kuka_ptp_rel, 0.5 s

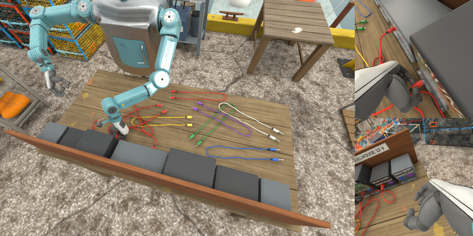R joints 61 82 -69 115 90 -43 83, 453 -284 983, -1 82 -57, 73 -38 -56, 14, tips 17 26 106, 17 68 107, 6 43 74. L joints 60 4 -53 60 31 -89 139, 601 53 856, 26 -54 -80, 0 -83 56, 2, tips 18 -34 107, 18 -56 109, 7 -46 62. Torso joints 329. Base. Camera 865 506 1672, -49 -16 -86, -26 96 -3

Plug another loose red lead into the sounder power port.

L: PTP_REL {A1 0.91, A2 -0.60, A3 0.32, A4 -2.43, A5 0.15, A6 0.92, A7 -1.17}
L: GRIP(0.0)
